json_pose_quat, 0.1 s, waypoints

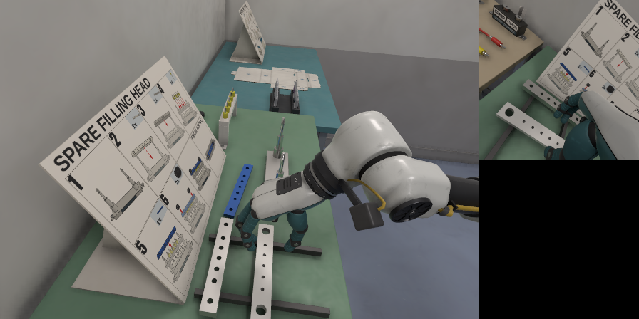R 584 -283 80, -1 0 -100, 92 -38 -1, 46, tips 15 16 124, 24 77 125, 6 77 125, -10 40 67, -21 39 60. Base. Camera 737 -9 470, -25 -77 -59, -96 27 6
{"arm": {"position": [0.584, -0.283, 0.080], "rotation": [0.003, -0.831, -0.556, 0.001], "gripper": 0.046, "thumb": [0.015, 0.016, 0.124], "index": [0.024, 0.077, 0.125], "middle": [0.006, 0.077, 0.125], "ring": [-0.010, 0.040, 0.067], "little": [-0.021, 0.039, 0.060]}, "base": [0.000, 0.000, 0.000]}

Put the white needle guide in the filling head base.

{"arm": {"position": [0.590, -0.280, 0.052], "rotation": [0.003, -0.829, -0.559, 0.000], "ring": [-0.010, 0.040, 0.066]}, "base": [-0.001, 0.000, 0.001]}
